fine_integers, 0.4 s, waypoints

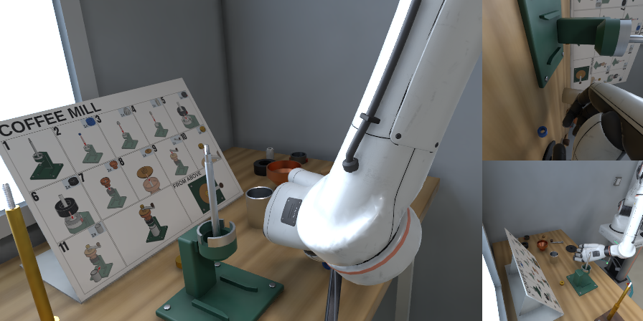R 484 90 825, -1 -82 -58, 100 -2 1, 18, tips 24 38 155, 25 95 157, 8 61 105, -14 57 93, -31 55 84. Base. Camera 230 577 1168, 62 -70 -35, -77 -64 -8
48442,9008,82470,16675,16300,-8562,1838,2422,3848,15493,2454,9501,15673,835,6132,10530,-1380,5667,9347,-3058,5509,8427,0,0,0

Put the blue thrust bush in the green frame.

47973,9025,78563,16792,16393,-8457,1860,2432,3828,15494,2450,9500,15665,878,6133,10491,-1383,5659,9365,-3033,5511,8430,-1,0,0
